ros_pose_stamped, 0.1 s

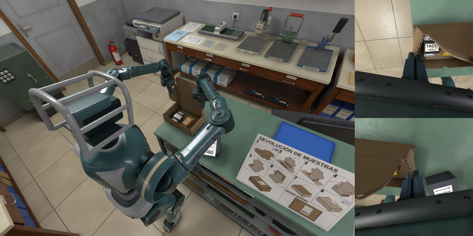R 565 -92 1053, 4 1 -100, 28 -96 0, 2. L 571 168 1054, 5 -2 -100, -33 -94 1, 2. Base. Camera -49 -433 1786, 47 44 -76, 58 -81 -10
right_pose: {position: {x: 0.5650, y: -0.0921, z: 1.0527}, orientation: {x: -0.990, y: -0.140, z: -0.020, w: 0.003}}
right_gripper: {position: 0.0025}
left_pose: {position: {x: 0.5707, y: 0.1676, z: 1.0541}, orientation: {x: 0.986, y: -0.166, z: 0.026, w: 0.008}}
left_gripper: {position: 0.0023}
base: {forward: 0.0000, left: 0.0000, turn_left: 0.000}

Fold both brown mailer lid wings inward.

right_pose: {position: {x: 0.5636, y: -0.0846, z: 1.0527}, orientation: {x: -0.998, y: -0.062, z: -0.021, w: 0.001}}
right_gripper: {position: 0.0045}
left_pose: {position: {x: 0.5685, y: 0.1601, z: 1.0531}, orientation: {x: 0.996, y: -0.086, z: 0.027, w: 0.006}}
left_gripper: {position: 0.0044}
